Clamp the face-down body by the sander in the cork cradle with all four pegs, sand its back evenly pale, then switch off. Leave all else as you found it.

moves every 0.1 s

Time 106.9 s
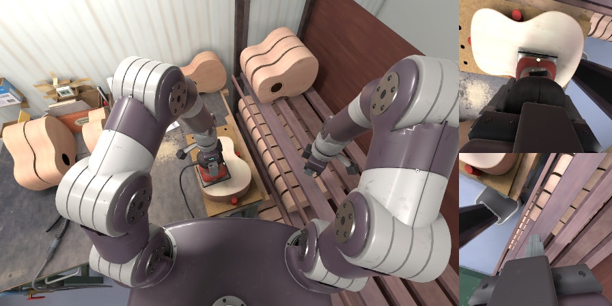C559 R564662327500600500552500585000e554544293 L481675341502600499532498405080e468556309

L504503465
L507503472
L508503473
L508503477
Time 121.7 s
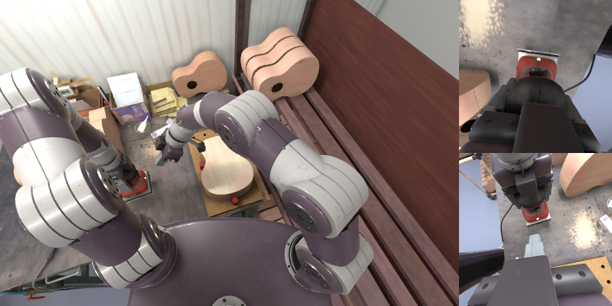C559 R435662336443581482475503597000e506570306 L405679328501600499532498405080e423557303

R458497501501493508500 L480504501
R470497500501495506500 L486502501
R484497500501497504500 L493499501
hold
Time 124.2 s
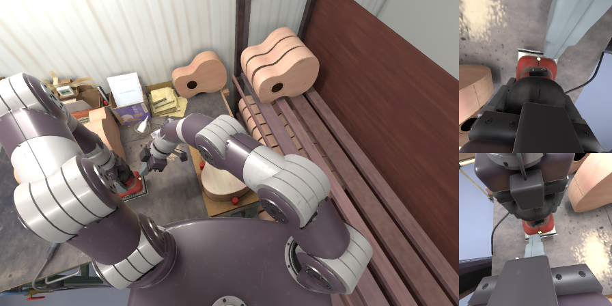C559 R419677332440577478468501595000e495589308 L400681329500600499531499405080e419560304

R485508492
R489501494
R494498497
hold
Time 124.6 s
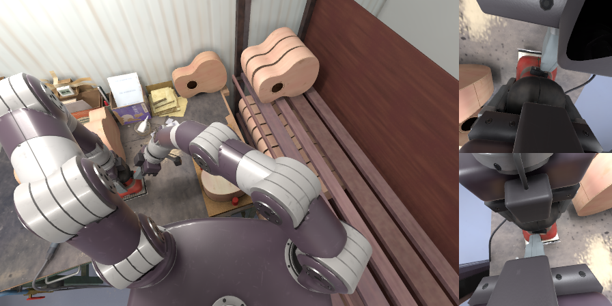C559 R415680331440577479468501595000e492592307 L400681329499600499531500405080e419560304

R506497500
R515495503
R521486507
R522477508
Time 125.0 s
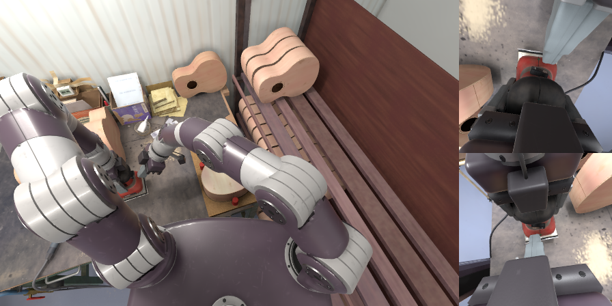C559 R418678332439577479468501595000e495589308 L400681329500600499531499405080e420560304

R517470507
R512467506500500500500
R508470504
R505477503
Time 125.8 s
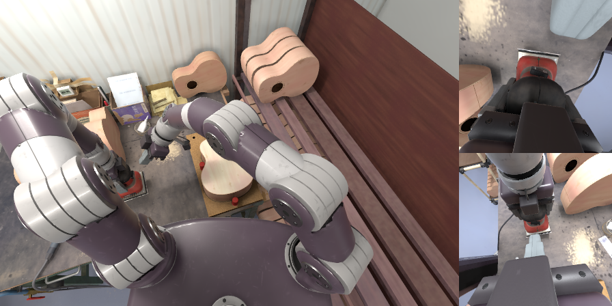C559 R425662336439576479468500595000e500577307 L400681329500600499531499405080e419560304

hold
R512499497500502499540 L499499498500497501500
R524499497500504497540 L496503497500493501500
R537499497500506495540 L495506497501491500500
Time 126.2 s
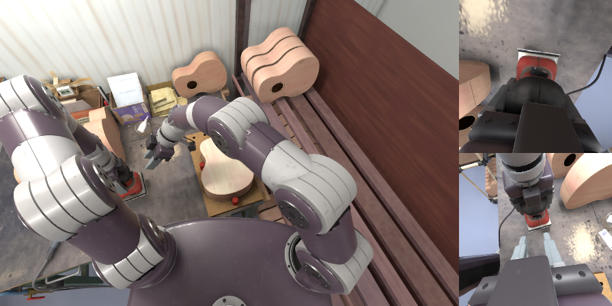C559 R429662336440578481471501596034e503575306 L399683328499600499536500407080e418562305

R546500496499507493526 L495507497501490500500
R551500496499509492500 L495507496500489500500
R553500496499509492500 L494507497500489501500
R554500495499509491500 L494507497500489501500
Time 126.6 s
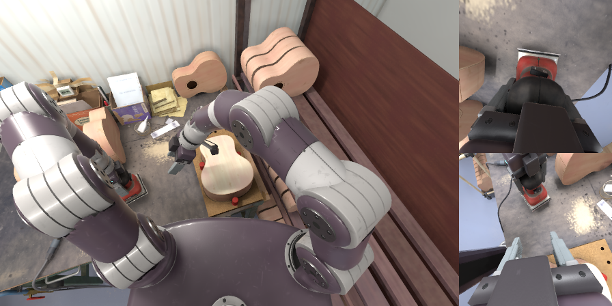C559 R452662335447584488485505599060e512565303 L396689327499600500553500415080e415566306

R555500495499509491500 L494507496501489500500
R555501496499509491500 L495507496501490500500
R555501495499509491500 L495507496500490500500
R555500495499509491500 L495506498500491500500
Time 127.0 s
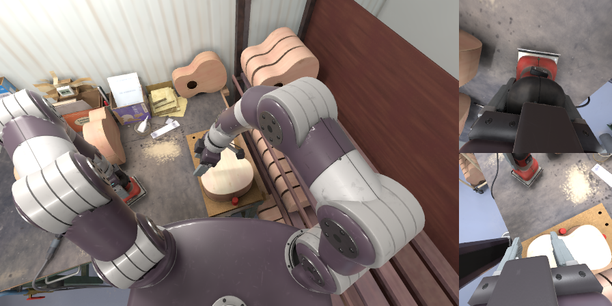C559 R474662333456589494499507600060e522558299 L393694326500600500565500424080e411570307

R555500495499509491500 L497506498501493500500
R554500496499509491500 L499505499501496500500
R551501496499508492500 L501504498500498500500
R542500496499507493500 L501500499
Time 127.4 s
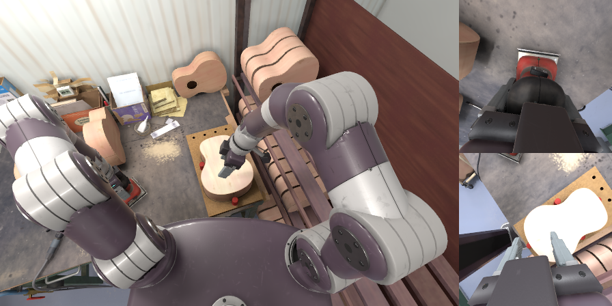C559 R495663332465593497512508599060e531552296 L392698326500600500570500428080e409574308

R531500497499505495500 L501499499
R517500498
R507500498500501498500
hold
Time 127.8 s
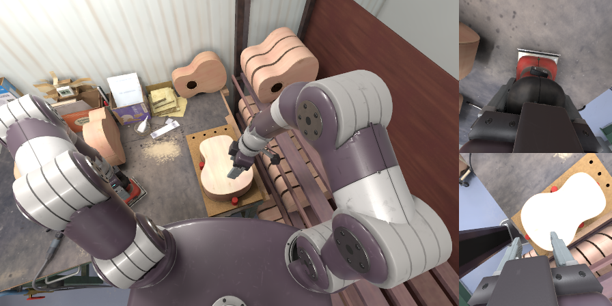C559 R501663331468595498516508598060e533551295 L391698326500600499570500428080e409574308

hold
hold
hold
hold
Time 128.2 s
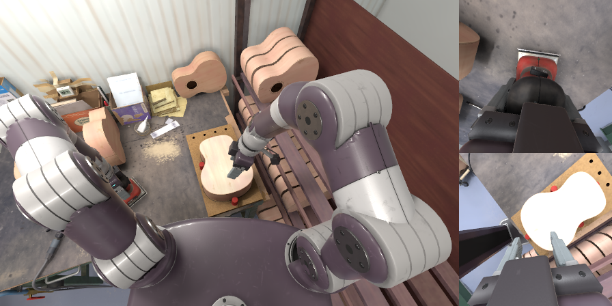C559 R501663331468595498516508598060e533551295 L391698326500600499570500428080e409574308

hold
hold
hold
hold
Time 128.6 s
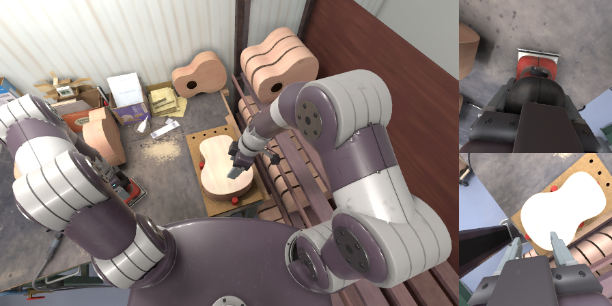C559 R501663331468595498516508598060e533551295 L392698326500600499569500428080e409574308

hold
hold
hold
hold
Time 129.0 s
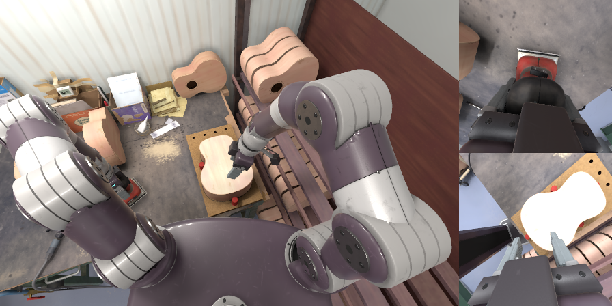C559 R501663331468595498516508598060e533551295 L392698326500600499569500428080e409574308

hold
hold
hold
hold
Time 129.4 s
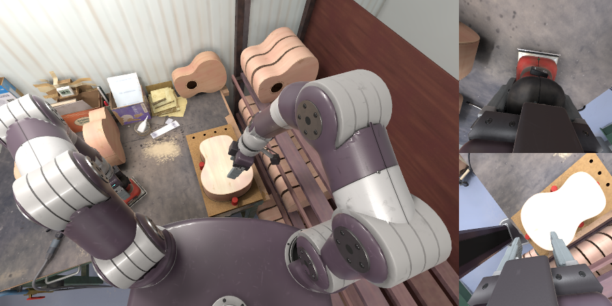C559 R501663331468595498516508598060e533551295 L392698326500600499569500428080e409574308

hold
hold
hold
hold
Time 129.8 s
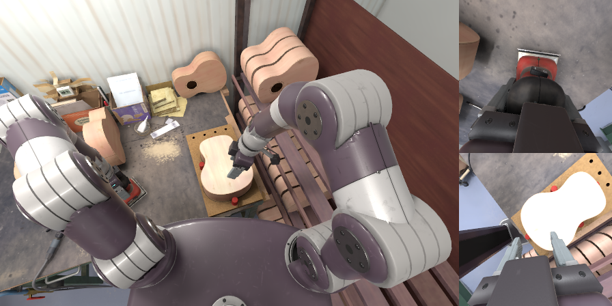C559 R501663331468595498516508598060e533551295 L392698326500600499569500428080e409574308

hold
hold
hold
hold
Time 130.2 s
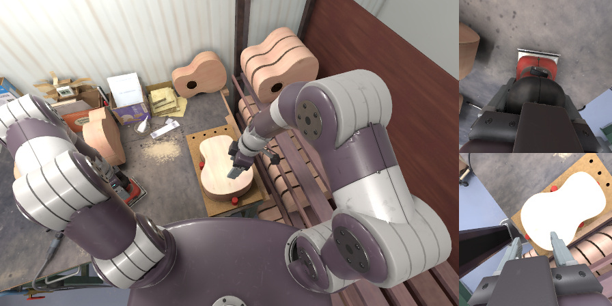C559 R501663331468595498516508598060e533551295 L392698326500600499569500428080e409574308

L501496499500500500500
hold
R501499499
hold
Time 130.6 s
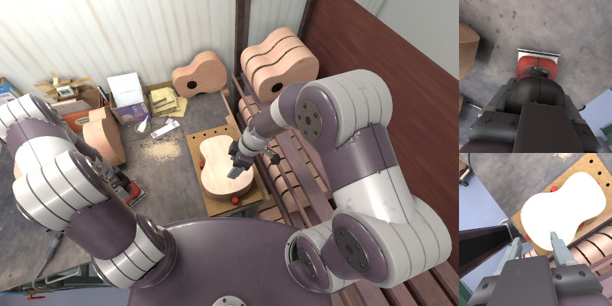C559 R501663331468595498516508598060e534551295 L392697326500600499569500428080e409574308

L501495499
hold
hold
hold
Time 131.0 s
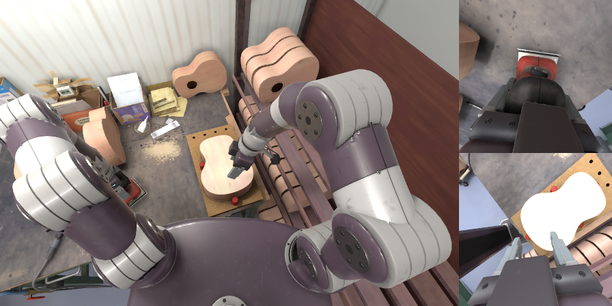C559 R501663331468595498516508598060e534551295 L392697326500600499570500428080e409574308

hold
R512499498500502498500 L501499499500500500514
R523499497500504497500
R535500497499506495500
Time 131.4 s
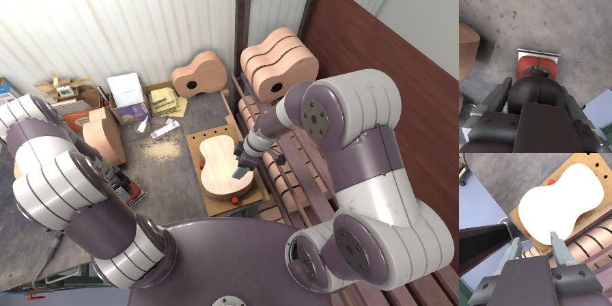C559 R507663331471596499520507598060e535550295 L392697327500600499570500428094e409574308

R544500497499507493500 L502498499
R549500497499508492500 L501493499501500500500
R552500496499509492500 L501485499
R554500495499509492500 L501475498
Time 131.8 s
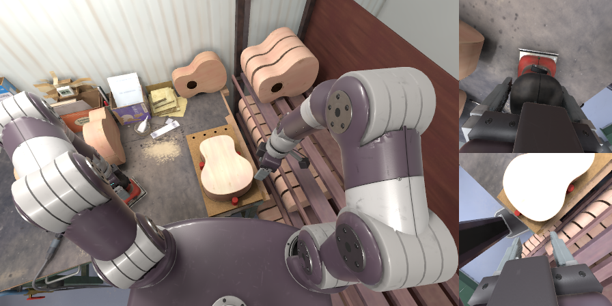C559 R527663330480598500532507595060e542547293 L392693326500600500570500428094e410572307

R554499495499509491500 L502466498
R554499495499509491500 L501460498
R553500495499509491500 L501458499
R552500495499509491500 L501459499
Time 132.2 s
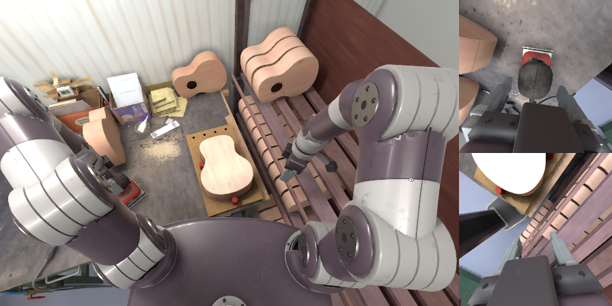C559 R549662328491600500544504590060e549545292 L392677326499600501570501428094e415560301

R549499495499508491500 L501462499
R540499496499507492500 L501469498
R530499497500505494500 L500477498
R517499498 L500487499
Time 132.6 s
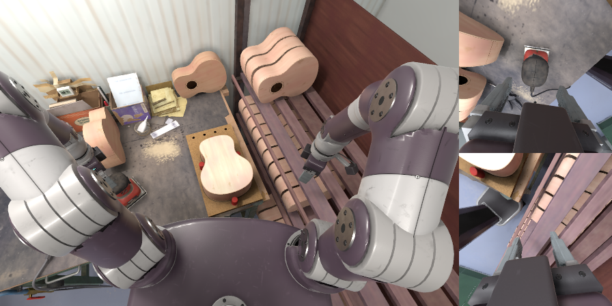C559 R563662327499600500552500585060e554545292 L391665326499600500570501428094e419551296

R506499499500501498500
hold
hold
hold
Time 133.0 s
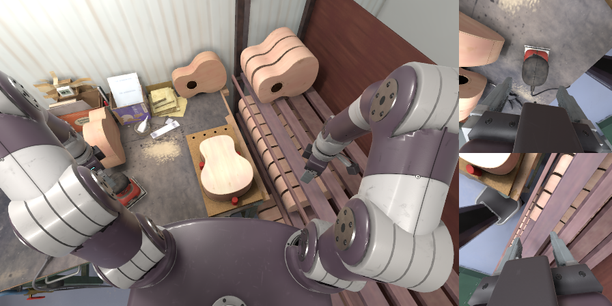C559 R564662327500600500552500585060e555545292 L392665326500600500570500428094e420551296

hold
hold
R500500499
hold
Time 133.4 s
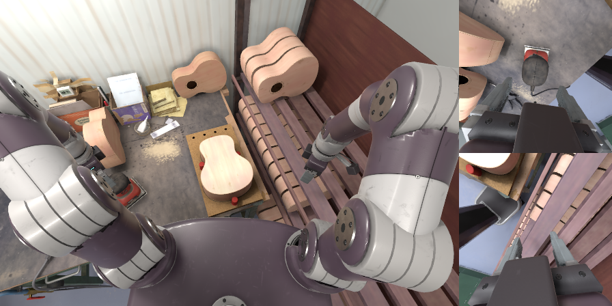C559 R564662327500600500552500585060e554545292 L392665326500600500570500428094e420551296

R500500499
hold
hold
hold
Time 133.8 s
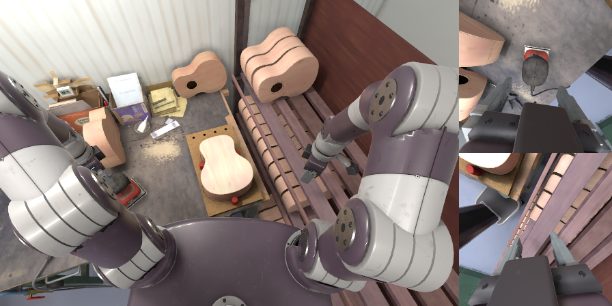C559 R564662327500600500552500585060e554545292 L392665326500600500570500428094e420551296

hold
hold
hold
hold
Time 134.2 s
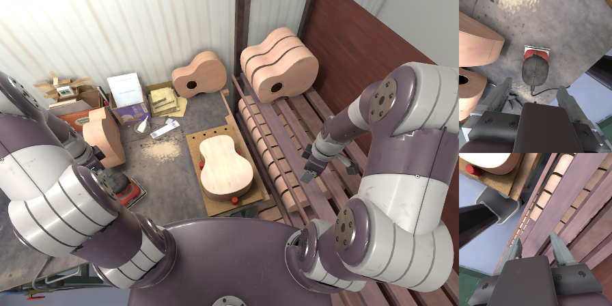C559 R564662327500600500552500585060e554545292 L392665326500600500570500428094e420551296

done
